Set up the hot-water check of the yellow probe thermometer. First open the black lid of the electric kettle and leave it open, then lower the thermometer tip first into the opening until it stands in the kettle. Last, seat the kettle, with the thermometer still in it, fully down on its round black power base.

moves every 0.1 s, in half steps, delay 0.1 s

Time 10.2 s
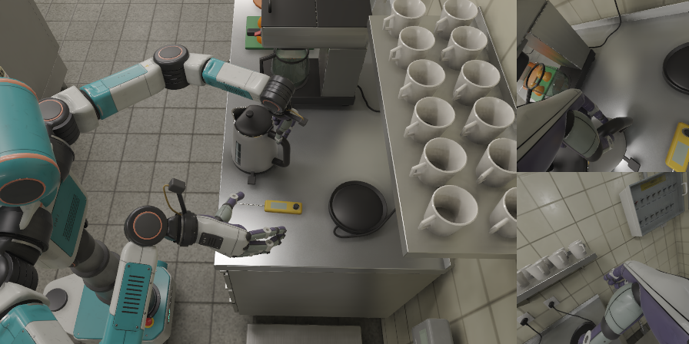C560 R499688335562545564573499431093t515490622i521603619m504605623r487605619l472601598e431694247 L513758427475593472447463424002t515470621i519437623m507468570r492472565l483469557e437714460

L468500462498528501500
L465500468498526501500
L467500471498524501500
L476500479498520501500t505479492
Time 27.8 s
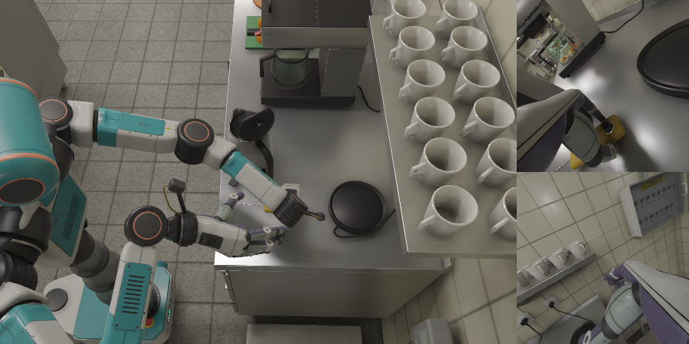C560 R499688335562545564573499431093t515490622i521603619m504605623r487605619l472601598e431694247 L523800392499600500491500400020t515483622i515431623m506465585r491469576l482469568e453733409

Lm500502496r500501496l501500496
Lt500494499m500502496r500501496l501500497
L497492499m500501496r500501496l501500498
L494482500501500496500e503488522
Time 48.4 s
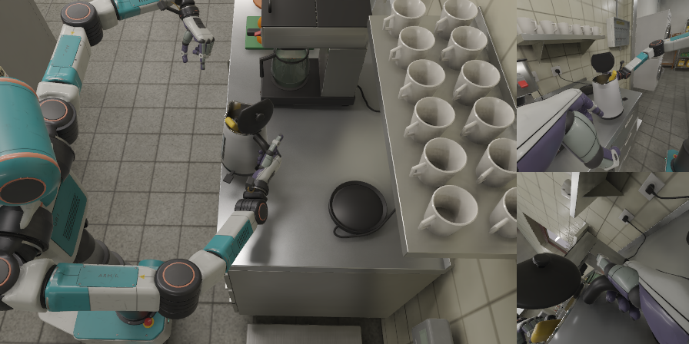C560 R497753423460494591591507541000t565595579i521537577m505530566r489529563l472546579e454724307 L445743492478582447419515557035t515490622i515415623m507464586r491468578l482467570e371703491

R500490489r500500496l500499498
R503488478503504503500
R508486468503506503500l500499498
R511486454505508502500r500500496
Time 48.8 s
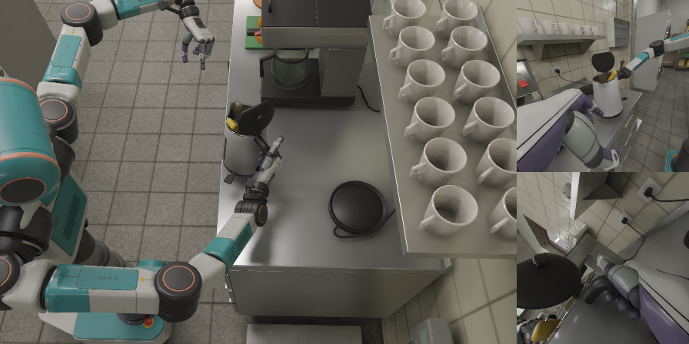C560 R498753420462493592592507538000t565595579i521537577m505530566r489528562l471545578e454724303 L445743492478582447419515557035t515490622i515415623m507464586r491468578l482467570e371703491

R516484442506508500500l500499498
R520480430506512500500l500499498
R524480422506514500500r500501496
R527480419506516500500m500501494l500499498
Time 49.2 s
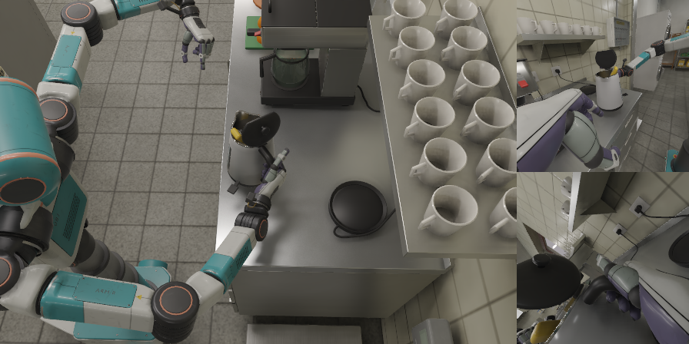C560 R502751409468493595595505532000t565595579i521537577m505530566r489528562l471544576e453725293 L445743492478582447419515557035t515490622i515415623m507464586r491468578l482467570e371703491

R531480419504518501500
R532480423505520502500l500499498e480508443
R538482425505524502500e478516448 L497498499e500506500
R542482432507526502500
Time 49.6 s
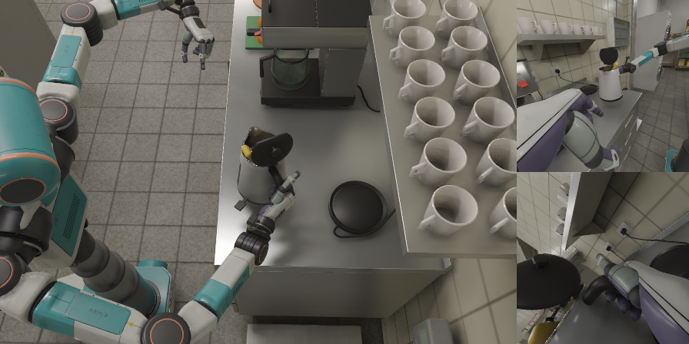C560 R509749391482493598598504519000t565596579i521537577m505530565r489528562l471544574e449727279 L445743492478582447419515557035t515490622i515415623m507464586r491468578l482467570e371703491

R548488437505530502500l500499498
R553488445505532502500m500501494
R554490456505534502500r500501496
R558492467504534501500
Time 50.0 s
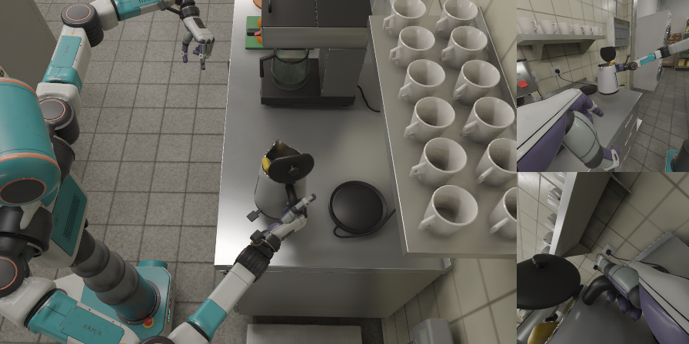C560 R521748377503493600600504497000t565596579i521536577m505530565r489528562l471543573e443735272 L445743492478582447419515557035t515490622i515415623m507464586r491468578l482467570e371704491

R562496478504536501500
R568498489505538502500
R570500499505540502500r500501496
R571504509504540501500i500500493
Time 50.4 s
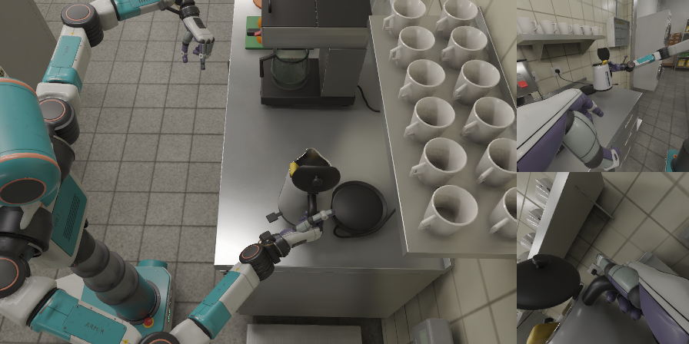C560 R536749371529493595596504471000t565596579i521536576m505530565r489528562l471543573e444736276 L445743492478582447419515557035t515490622i515415623m507464586r491468578l482467570e370704491

R572504517504538501500
R569504522504536501500
R564502524506534500500
R555500523506530500500
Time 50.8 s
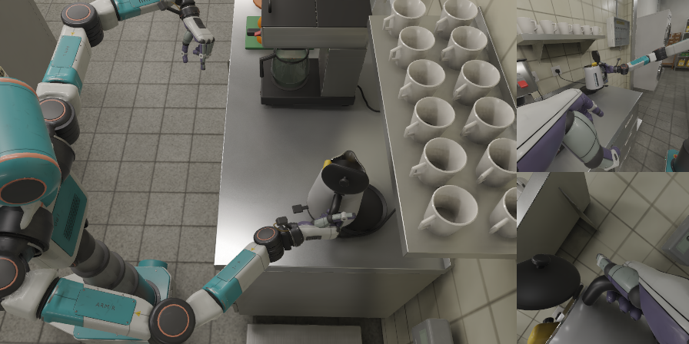C560 R555754374557494582582504443000t565596579i521536576m505530565r489528561l471543573e450737301 L445743492478582447419515557035t515490622i515415623m507464586r491468578l482467570e370704491

R543498521504526501500
R529494515504518499500
R517492511504512499500
R507488508
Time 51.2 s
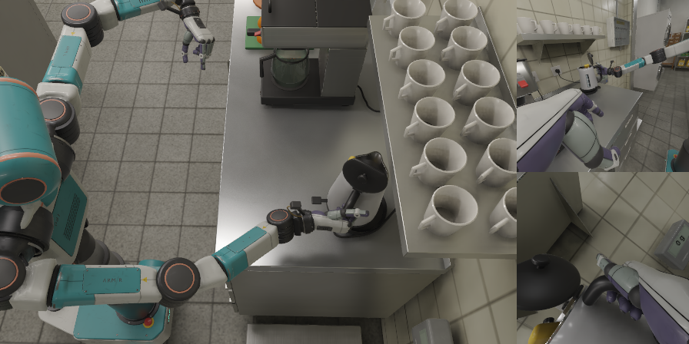C560 R565756377569494572572504431000t565596579i521537576m505530565r489528561l471543573e449737319 L445743492478582447419515557035t515490622i515415623m507464586r491468578l482467570e370704491

R500486506506502498500
hold
hold
Rr500501496
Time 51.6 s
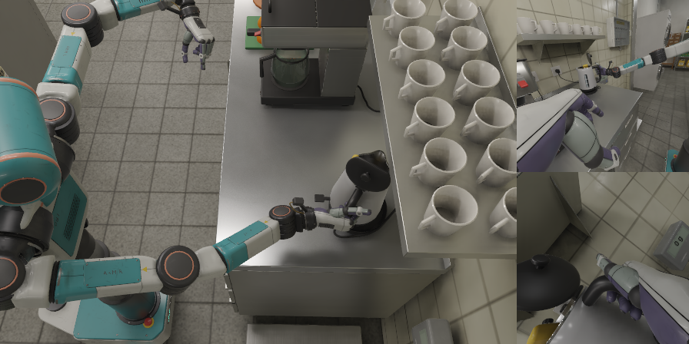C560 R566756377571494570571504429000t565596579i521537576m505530565r489528561l471543573e449737321 L445743492478582447419515557035t515490622i515415623m507464586r491468578l482467570e370704491

R497488499505500496500
hold
R496488499 L496502499
Re504510488 L497510499e502506499
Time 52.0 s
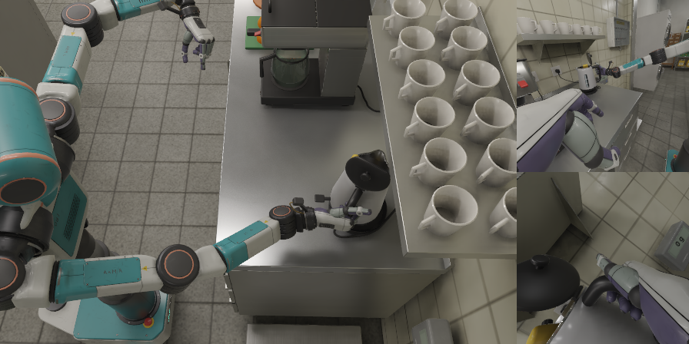C560 R566755377571493570571503429000t565596579i521537576m505530565r489528561l471543573e449736322 L445743492478582447419515557035t515490622i515415623m507464586r491468578l482467570e370704491

R496488499506502498500e509518478 L497520499e502512499
Rr500501496e512522473 L497526499e502520499
R497488499505500496500e514522472 L496530499e502526499
Re512524473 L496532499500500500500e502528499
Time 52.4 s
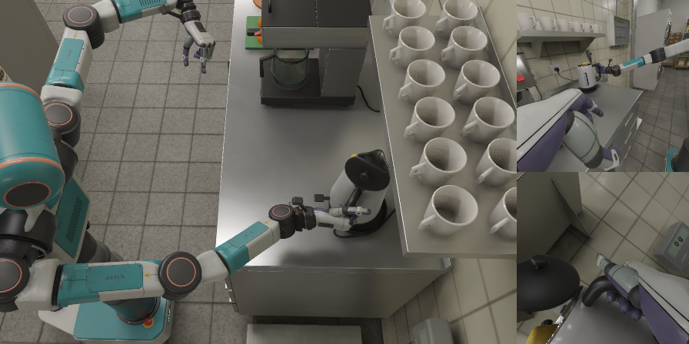C560 R566755377571493570570504429000t565596579i521537576m505529565r489528561l471543573e450740318 L446747492477582447419515557035t515490622i515415623m507464586r491468578l482467570e371707491

Re512526475 L496534499e502530499
R496488501e511524477 L497532499e502528499
R496490501e510522482 L497530499e500526500
Rr500501496e507518485 L496526499e500522500
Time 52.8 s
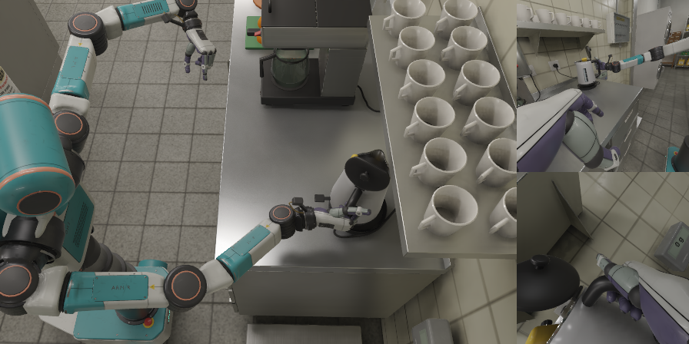C560 R565755377571493570570503429000t565596579i521537576m505529565r489528561l471543573e454746311 L446756492477582447419515557035t515490622i515415623m507464586r491468578l482467570e371714491

R497490499 L496520499e502514499
L496512499e502506499
Le500504500
hold
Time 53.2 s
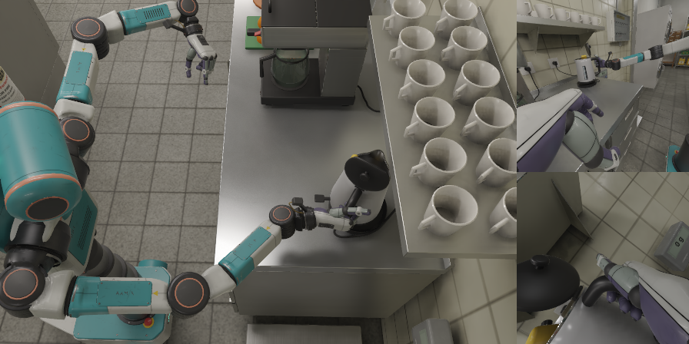C560 R566756377571493570570503429000t565596579i521537576m505529565r489528561l471543573e455748310 L446760492477582447419515557035t515490622i515415623m507464586r491468578l482467570e372716490

hold
hold
hold
R501494497
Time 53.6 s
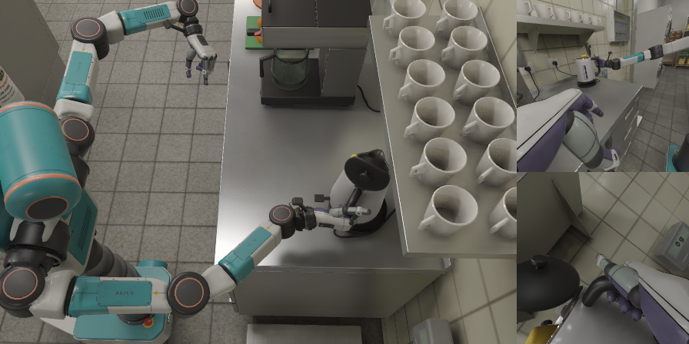C560 R566755377571492570570503429000t565596579i521537576m505529565r489528561l471543573e455748310 L445760492477582447419515557035t515490622i515415623m507464586r491468578l482467570e372717490

R505500496505500496500
R507506495
R507510495505500496500
R503510497505500496500
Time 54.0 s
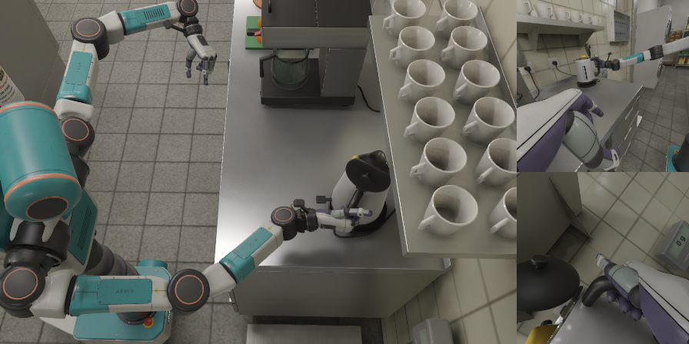C560 R567757377571492570570502429000t565596579i521537576m505529565r489528561l471543573e454749312 L445760492477582447419515557035t515490622i515415623m507464586r491468578l482467570e372717490

R497510499
R496506499
R496502499
Rm500501494r500501496
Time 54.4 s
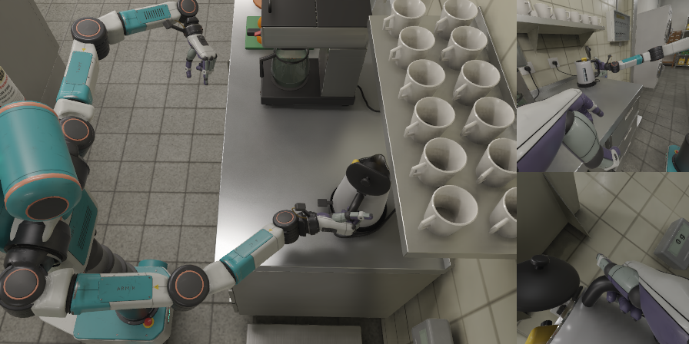C560 R568761377571491570571501429000t565596579i521537576m505529565r489528561l471543573e453750315 L445760492477582447419515557035t515490622i515415623m507464586r491468578l482467570e372717490

hold
L497498499
hold
R497492499
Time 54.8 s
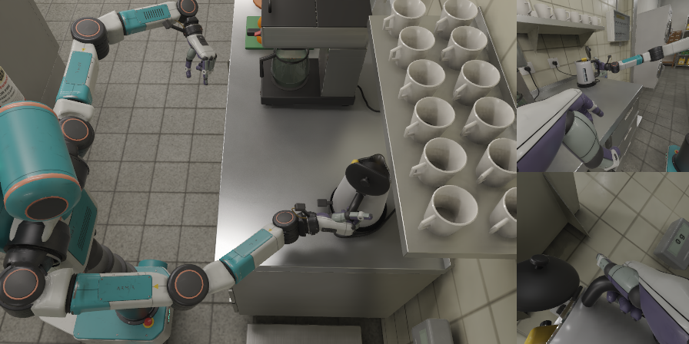C560 R568761377571491570571501429000t565596579i521537576m505529564r489528560l471543573e453750315 L445760492477582447419515557035t515490622i515415623m507464586r491468578l482467570e372717490

L497498499
hold
hold
hold
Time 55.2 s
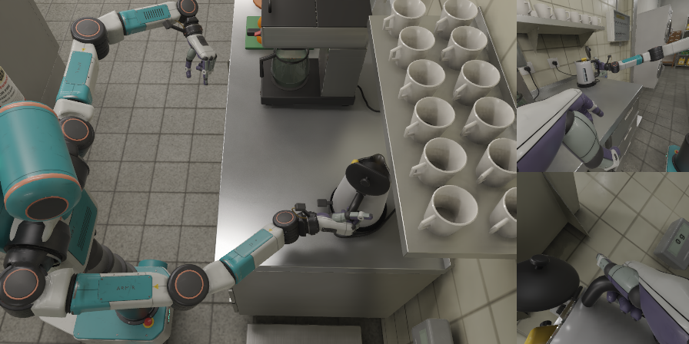C560 R568761377571491570571501429000t565596579i521537576m505529564r489528560l471543573e453750315 L445760492477582447419515557035t515490622i515415623m507464586r491468578l482467570e372717490

hold
hold
hold
Rl500499498
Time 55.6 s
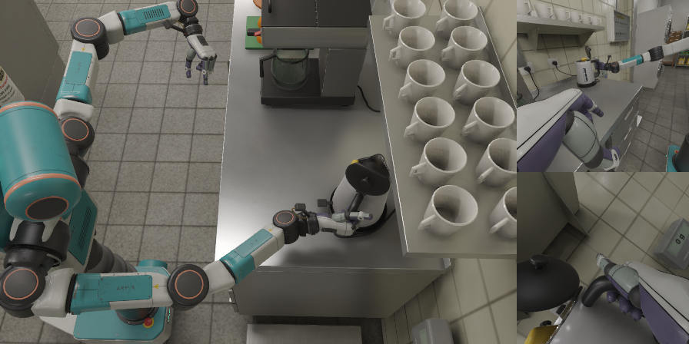C560 R568761377571491570571501429000t565596579i521537576m505529564r489528560l471543573e453750315 L445760492477582447419515557035t515490622i515415623m507464586r491468578l482467570e371717490

R497496499500500500500t500500501i501501501m501502503r500501504l500501502
Ri501517521m500516532r500515531l499511514
Ri501538531m500549549r498547548l498523520
Ri502543526m500558542r497551540l496532518
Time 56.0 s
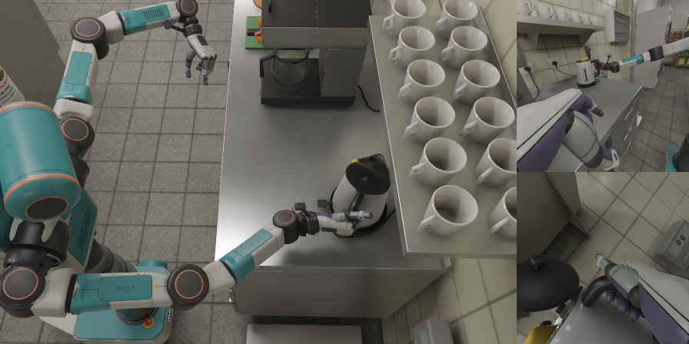C560 R568760376571491570570500429000t565595580i521545590m504536585r490534581l471548582e454750315 L445760492477582447419515557035t515490622i515415623m507464586r491468578l482467570e371716490

R499504503i502535513
Ri501517504m500521504r499517504
Ri500509501m500509500r499510501
hold
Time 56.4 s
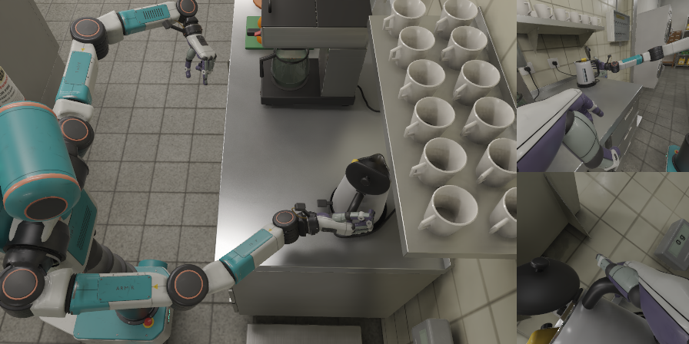C560 R568760376571491570571501429000t565596580i523586610m505589616r487581611l468576596e454750315 L445760492477582447419515557035t515490622i515415623m507464586r491468578l482467570e372716490

R497502499
R497504492
R495506480
R494504466
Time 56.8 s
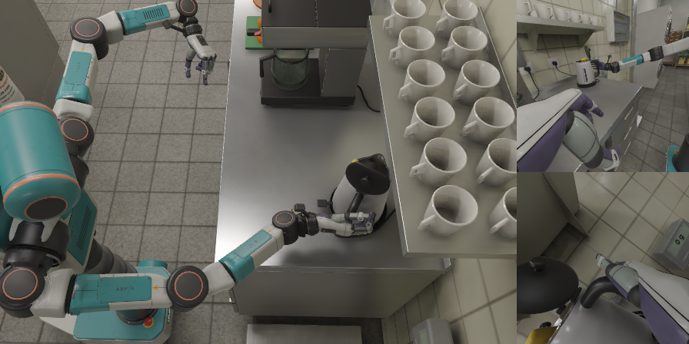C560 R568761376571491570571501429000t565596580i523589610m505593616r486586611l468577596e453751314 L445760492477582447419515557035t515490622i515415623m507464586r491468578l482467570e372717490

R489502449
R481502433
R466496427
R448486429
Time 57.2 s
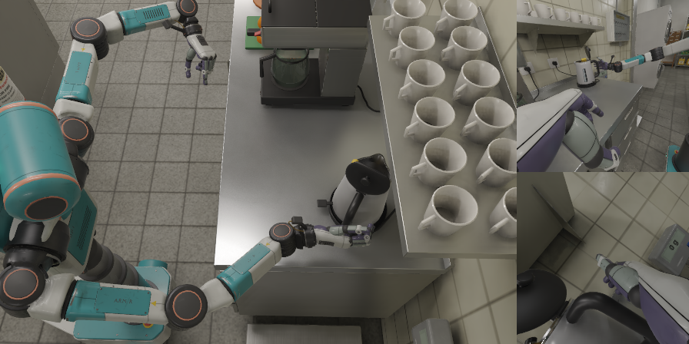C560 R565762366571491570570501429000t565596580i523589610m505593616r486586611l468577596e453752301 L445760492477582447419515557035t515490622i515415623m507464586r491468578l482467570e372717490

R431478437
R422472447e479472397
R433474460e480468418
R454482472e484482448
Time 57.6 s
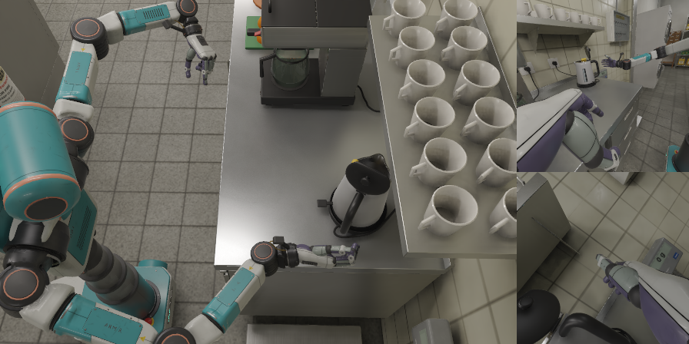C560 R551759352571491570570501429000t565596580i523589610m505593616r486586611l468577596e449750277 L445760492477582447419515557035t515490622i515415623m507464586r491468578l482467570e372717490

R474492486
hold
hold
hold
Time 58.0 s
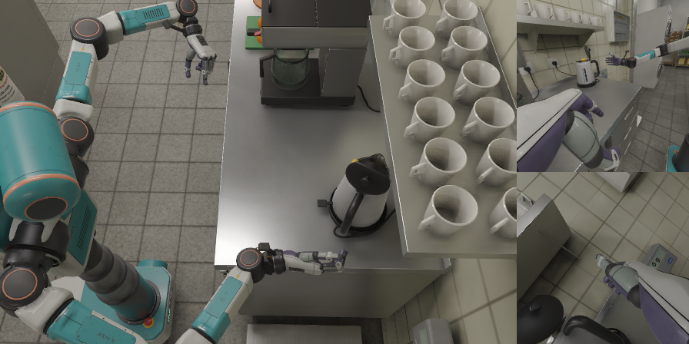C560 R544756348571491570570501429000t565596580i523589610m505593616r486586611l468577596e446748270 L445760492477582447419515557035t515490622i515415623m507464586r491468578l482467570e372717490

hold
hold
R502500499
hold
hold
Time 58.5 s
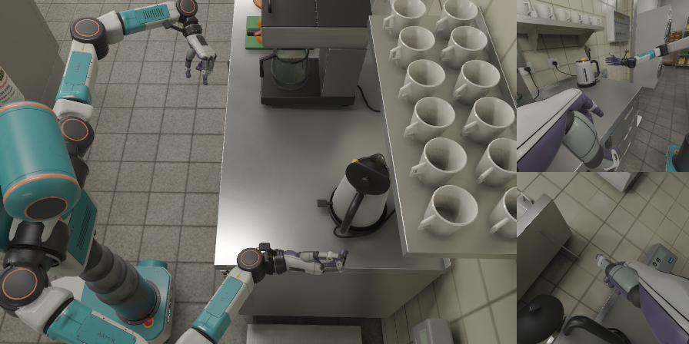C560 R545756348571491570571501429000t565596580i523589610m505593616r486586611l468577596e446748270 L445760492477582447419515557035t515490622i515415623m507464586r491468578l482467570e371717490

hold
hold
hold
hold
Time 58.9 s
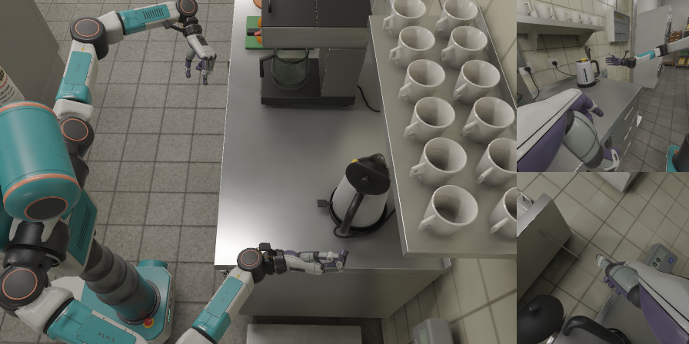C560 R545756348571491570571501429000t565596580i523589610m505593616r486586611l468577596e446748270 L445760492477582447419515557035t515490622i515415623m507464586r491468578l482467570e371717490

hold
hold
hold
hold
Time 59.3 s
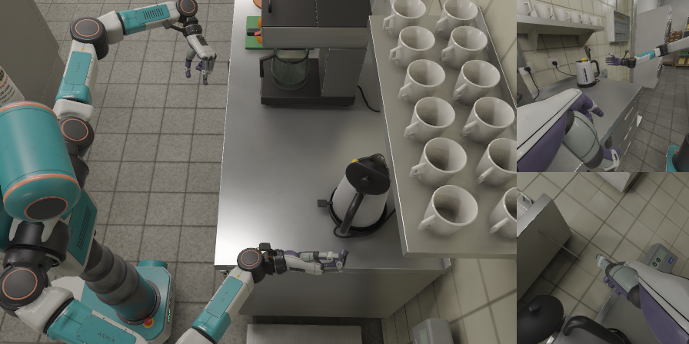C560 R545756348571491570571501429000t565596580i523589610m505593616r486586611l468577596e446748270 L445760492477582447419515557035t515490622i515415623m507464586r491468578l482467570e371717490

done
